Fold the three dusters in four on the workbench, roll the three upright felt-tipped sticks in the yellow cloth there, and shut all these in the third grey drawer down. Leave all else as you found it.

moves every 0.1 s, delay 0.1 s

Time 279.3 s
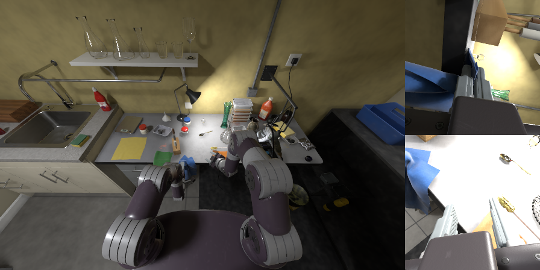C548 R514697377459556572554451568047e541597326 L466719377501509600500400509006e467645321 E500548

R506500497499504505500 L505492500499500506500
R508499496498506508500 L507488501498501509500
R510498495497508510500 L508484501498501512500
R512498494496510512500 L509481502497501514500
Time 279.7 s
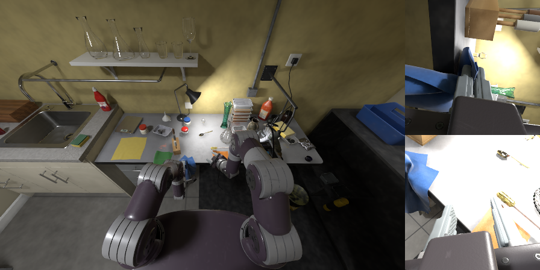C548 R516697376460554574563458565050e542597326 L467715377501511599511401511006e469641322 E500548

R513499494496511513504 L510479503497502515500
R512498494496511513500 L511478502497503516500
R512498494496511514500 L511478502497503516500
R512498494496512514500 L510478503497503516500
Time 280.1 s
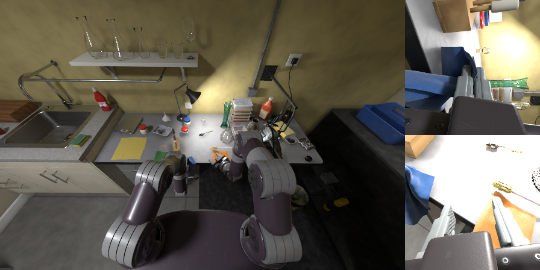C548 R521695374462551577579476556054e545597326 L471705378502516599534407514006e473629324 E500548

R511499493496512513503 L510478503497504516500
R510499494496511513500 L510478502497504516500
R509499494496511514500 L510478502497503515500
R508499494496511514500 L510478502497503515500
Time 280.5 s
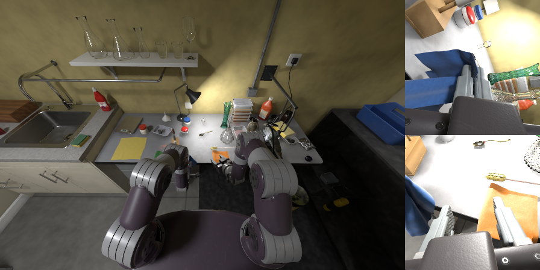C548 R525694371465549580591497541057e547598325 L475696379503521598556419516006e476616325 E500548

R507499494496511513503 L510477502497504516500
R505500494496511513500 L509478503497504516500
R503500493495511513500 L508478503497503516500
R503500493495510514500 L508478503497503516500
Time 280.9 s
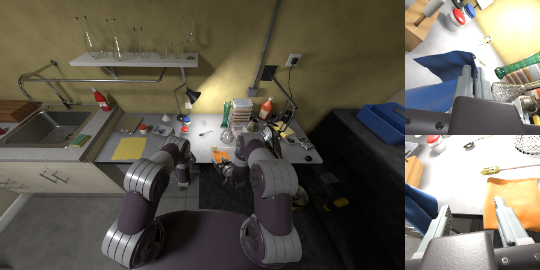C548 R527694369469547583595519525060e547599325 L479686380502527596575435516006e479603324 E500548

R502499494496509515500 L508478503497503515500
R502500494495509515500 L507479504497503514500
R501500494495509515500 L507479505497504512500
R501500494495508515500 L507479506498504510500
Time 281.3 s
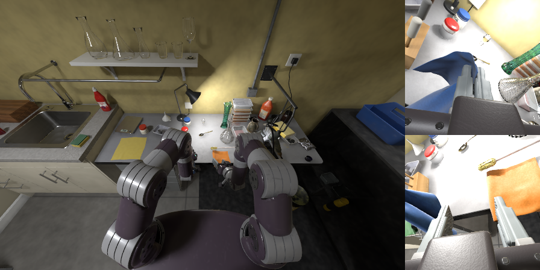C548 R528693366471547584591541509060e546599325 L481676382501531595588454514006e481591321 E500548

R501500494495508515500 L506478506498503509500
R502500494495509515500 L506478507498503509500
R502501494495509515500 L506479508498503509500
R502501494496508515500 L506479509498503509500
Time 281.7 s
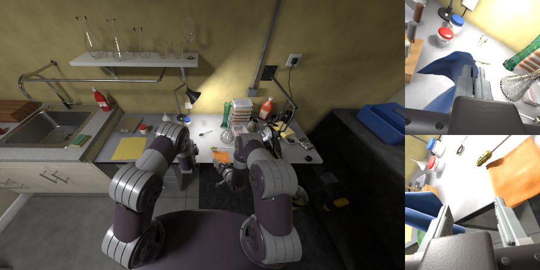C548 R528693364471546584579561493060e546599324 L484666385502535594594468510006e480580318 E500548

R502500494496508515500 L506479510498504510500
R502500494495509515500 L506479510498504510500
R501500494495509515500 L505478511498503509500
R501500494495508515500 L505479512497503509500
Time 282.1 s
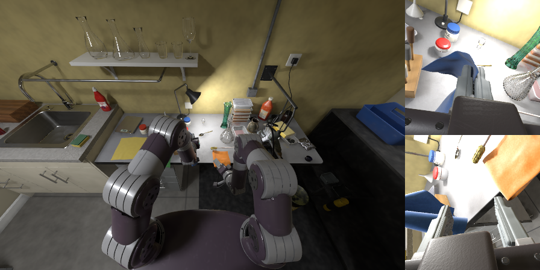C548 R528693361472546584561577479060e545600324 L486657390502538593598482506006e479571315 E500548

R502500494495508515500 L505479512497503509500
R502501495495509514500 L504481511498503508500
R502501495495509514500 L504483510499503507500
R502500494496508515500 L503487508499502506500
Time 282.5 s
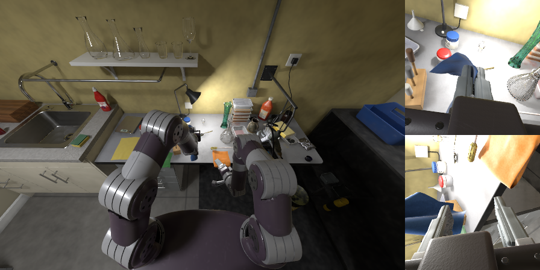C548 R528693359473546585538586466060e544600324 L487648395501541591600495501006e477564312 E500548

R501500494496508515500 L502491505499502505500
R501500494495509515500 L502495502
R501500495495509515500
R501500495496508515500
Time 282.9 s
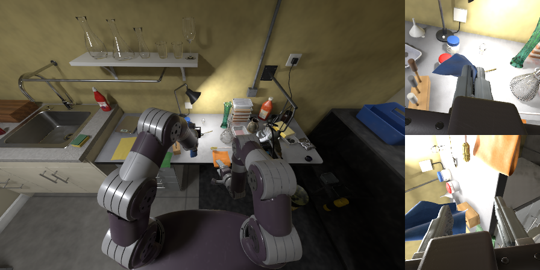C548 R527692357473545585512589456060e543600324 L487644398501542591600500499006e476562311 E500548

R500500495496508515500
R498499494495509515500
R497499494495509515500
R496499495496509515500
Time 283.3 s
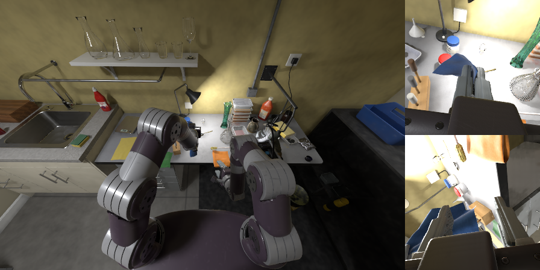C548 R526692355474545585485586450060e541600323 L487644398501542591600500499006e476562310 E500548

R495499495496508515500
R494499494496508515500
R493499495496509515500
R492499495496509515500
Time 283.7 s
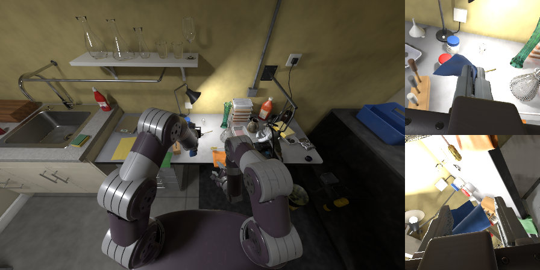C548 R523691353475545586460576449060e536600322 L487644398501542591600500499006e476562311 E500548

R491499495496509515500
R491499495495508515500
R491498495495508515500
R491498495496509515500
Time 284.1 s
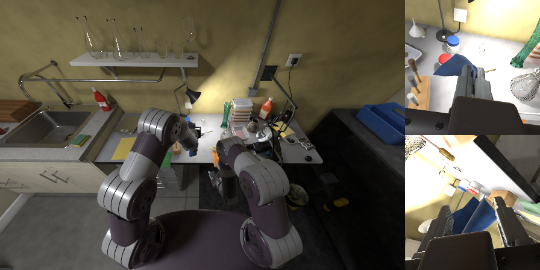C548 R519690351476545586437560451060e529599319 L488644398501542591600500499006e476562311 E500548

R490499495496509515500
R490499496496508514500
R492499496496507512500
R494499496497505509500
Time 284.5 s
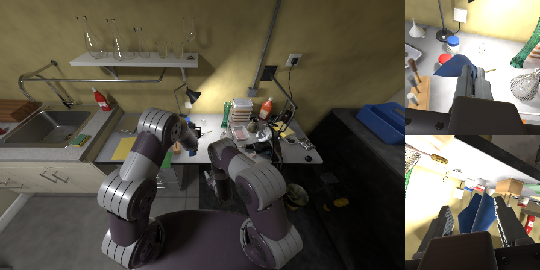C548 R514689349477545586420541457060e521598316 L488644398501542591600500499006e476562311 E500548

R496499497498503507500
R499500499
R501501500500501501500
hold
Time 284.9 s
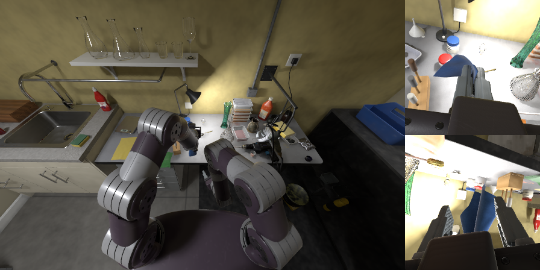C548 R512689349477546586415533460060e518596314 L488644398501542591600500499006e476562311 E500548

hold
hold
hold
hold
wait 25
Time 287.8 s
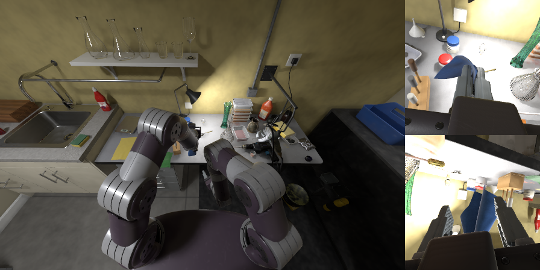C548 R512689349478545586414533460060e518597313 L488644398501542591600500499006e476562311 E500548

hold
hold
hold
hold
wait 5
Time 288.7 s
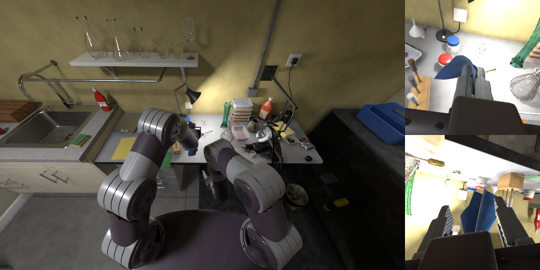C548 R512689349478545586414533460060e518597313 L488644398501542591600500499006e476562311 E500548

hold
hold
hold
hold
hold
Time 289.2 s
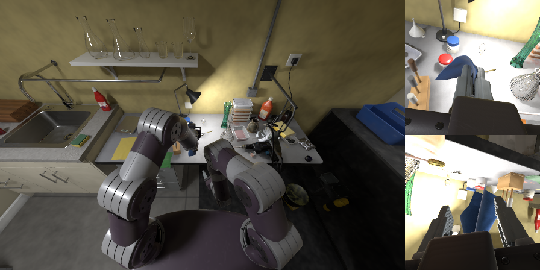C548 R512689349478545586414533460060e518597313 L488644398501542591600500499006e476562311 E500548

hold
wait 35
R498501502502499501500
R493501505504499501503
R489502509507499502500
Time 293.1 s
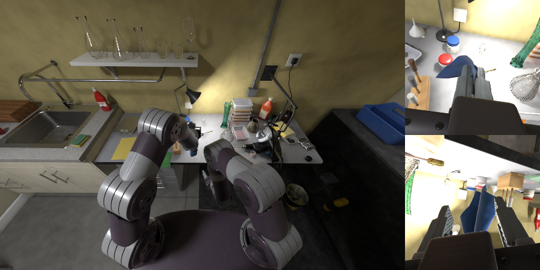C548 R511689349477544587414533460060e517597313 L488644398501542591600500499006e476562311 E500548

R485502512509499503500e480516497
R481503513510499504500
R480503515511499505504
R479502515511499505500
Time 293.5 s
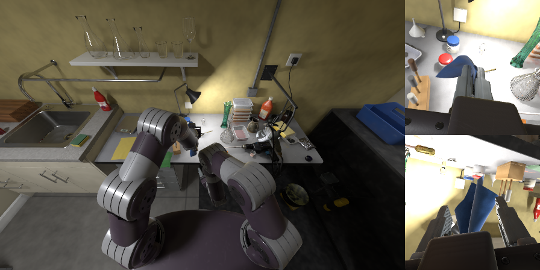C548 R504689354474532591414534463063e512604313 L488644398501542591600500499006e476561310 E500548

R479502514511499504500
R481502513510498504500
R484503511509498504503
R488502508507499503500
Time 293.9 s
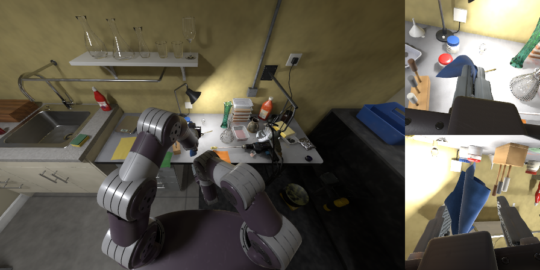C548 R495690361471516594412534468067e508613312 L488644398501542591600500499006e477561310 E500548

R491501505505499502500
R496500502
hold
hold
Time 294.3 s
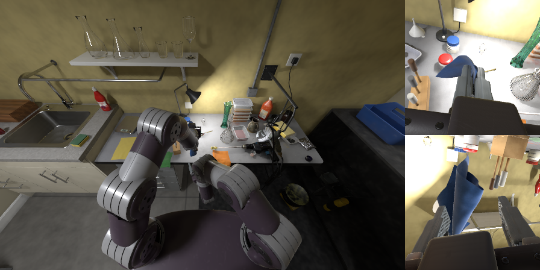C548 R490690364470507595411534469070e507618311 L488644398501542591600500499006e477561310 E500548

hold
hold
hold
hold
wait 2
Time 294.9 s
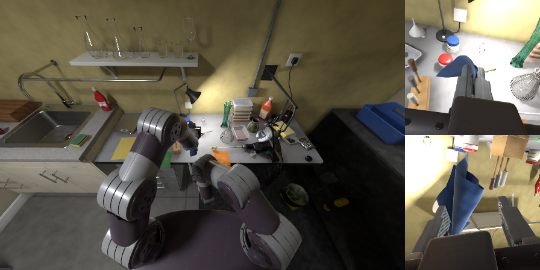C548 R490690364470507595411534469070e507618311 L488644398501542591600500499006e476561310 E500548

hold
hold
hold
hold
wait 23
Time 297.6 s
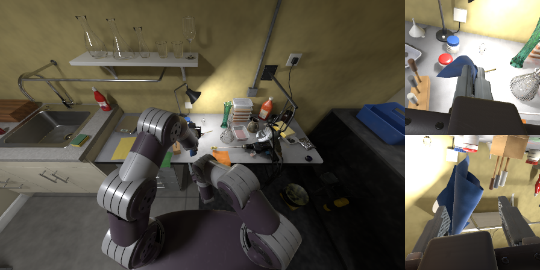C548 R490690364470507595411534469070e507618312 L488644398501542591600500499006e476561310 E500548

hold
hold
hold
hold
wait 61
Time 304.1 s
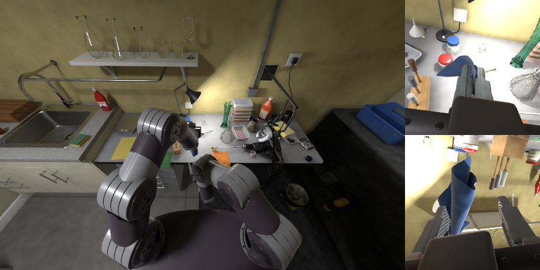C548 R490690364470507595411534469070e507618311 L488644398501542591600500499006e476561310 E500548

hold
hold
hold
hold
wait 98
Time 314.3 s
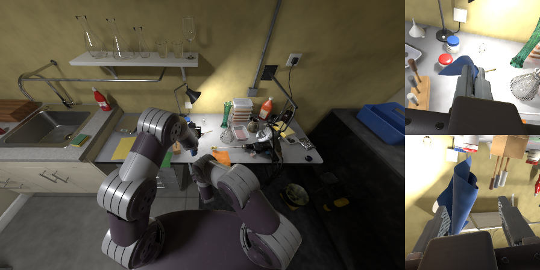C548 R490690364470507595411534469070e507618312 L488644398501542591600500499006e476561310 E500548

hold
hold
hold
hold
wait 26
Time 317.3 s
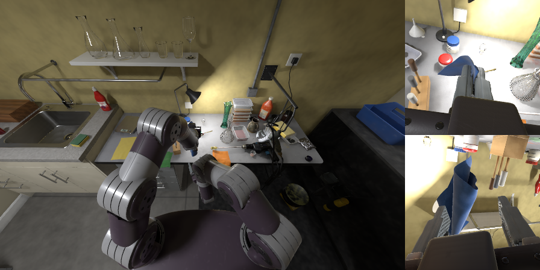C548 R490690364470507595411534469070e507618311 L488644398501542591600500499006e476561310 E500548

L502500499500502500500
L502501499500504500500
L502501499500507500500
L502500500500509500500
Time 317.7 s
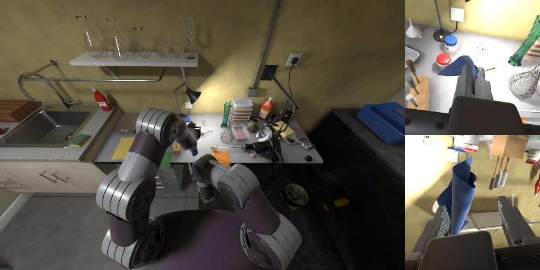C548 R490690364470507595411534469070e507618312 L488644398505542590600500495006e476561310 E500548

L502500500500511500500
L503500499500512500500
L504500498500512500500
L503500499500512500500
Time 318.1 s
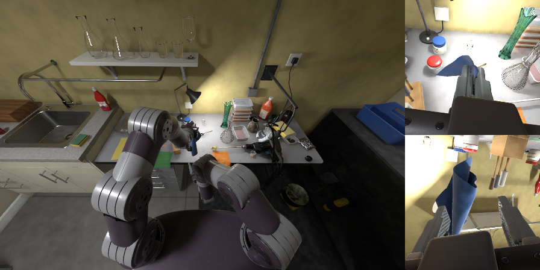C548 R490690364470507595411534469070e507618312 L488644398520542588598500478006e471561311 E500548

L503500499500513500500
L503500499500513500500
L503500498501512500500
L503500498501512500500
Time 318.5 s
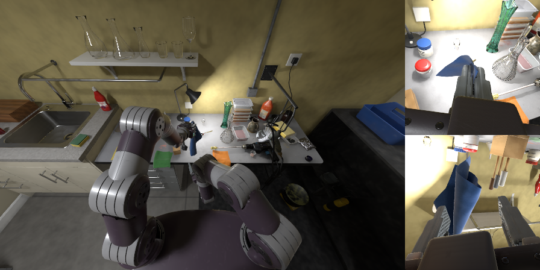C548 R490690364470507595411534469070e507618312 L489644398536542583592500461006e466561312 E500548

L503501498500513500500
L502501499500513500500
L502500499500512500500
L503501498500512500500
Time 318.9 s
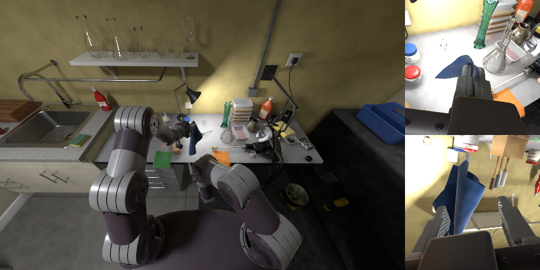C548 R490690364470507595411534469070e507618312 L489644398550542575583500444006e461562315 E500548

L502500498500512500500
L502501497500511500500
L502501498500508500500
L502501499500505500500
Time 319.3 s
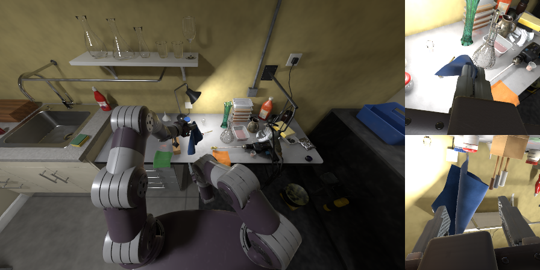C548 R491690364470507595411534469070e507618311 L490644397562543566573500431006e456563317 E500548

L502500499500503500500
hold
hold
hold
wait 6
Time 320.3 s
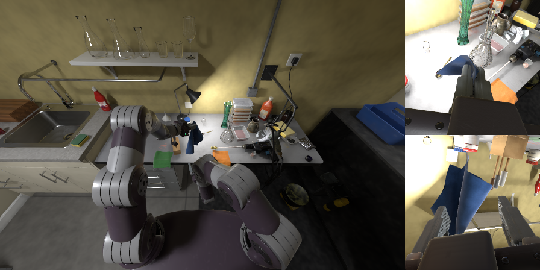C548 R491690364470507595411534469070e507618311 L490644397564543564570500429006e455564318 E500548

hold
hold
hold
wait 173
R501501500500501500500 L501500499500498500500
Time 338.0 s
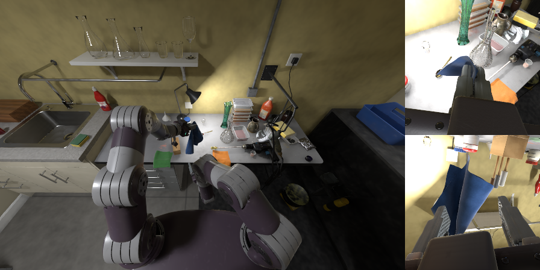C548 R491690364470507595411534469070e507618311 L490644397564543564570500429006e455564318 E500548

R501501500500502500500 L501500499500496500500
R501500500499502501500 L502500499501494500500
R502500499499503501503 L502500499501491500500
R502501499499504501500 L501500499500489500500
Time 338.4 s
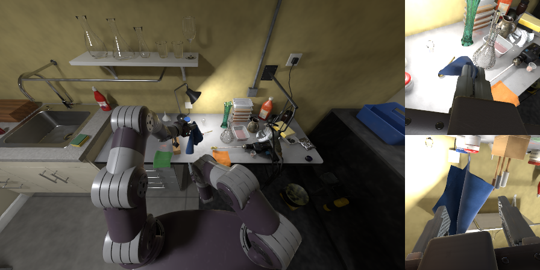C548 R490690365472508596410533471070e506618311 L490644397560542568575500434006e457563317 E500548

R501501500498504500500 L501500499500489500500
R501500500498504500500 L501501500500489501500
R502500500498504501500 L500501500500489501500
R502501500498504501500 L500501499500488500500
